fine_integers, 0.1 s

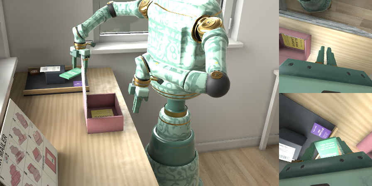R 388 -413 128, 9 4 -100, -42 91 0, 70. L 373 201 172, 11 -11 -99, 31 95 -7, 9. Base. Camera 975 1217 839, -46 -76 -45, -86 50 4
38775,-41291,12837,-6499,29760,317,7001,37264,20096,17193,4714,29731,-1359,919,0,0,0

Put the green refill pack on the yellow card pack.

36393,-39611,12995,-8941,29141,572,6025,37269,20092,17196,4713,29727,-1356,959,-2,-16,-1
